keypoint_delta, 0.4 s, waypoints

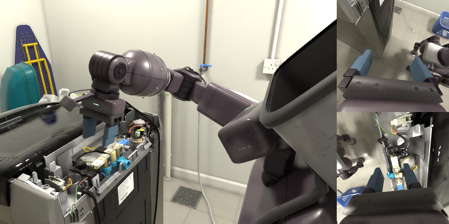R -172 303 588, -19 97 -12, -90 -12 42, 50. L -92 385 238, 9 63 77, 99 6 -16, 94. Camera 448, 0 37 93, 100 -1 0

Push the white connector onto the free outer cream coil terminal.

R535467492468505521467480527 L500500500
